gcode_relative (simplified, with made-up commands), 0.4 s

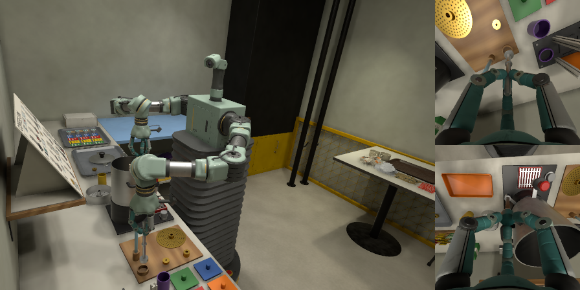R 391 -77 1038, -1 0 -100, 60 80 -1, 22, tips 0 -19 146, 17 9 147, -16 9 146. L 570 346 953, 0 0 -100, -2 100 0, 4, tips 0 11 145, 8 -5 146, -9 -5 146. Base. Camera 909 1035 1573, -63 -69 -35, -77 63 12

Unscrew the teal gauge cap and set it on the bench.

T1 G91 G1 X-0.2 Y0.2 Z-2.8 A0.2 B-0.3 C22.1 S22.2
T1 M100 (middle) -0.7 0.0 0.9
T2 G91 G1 X0.0 Y0.0 Z0.0 A0.0 B0.0 C0.0 S0.0
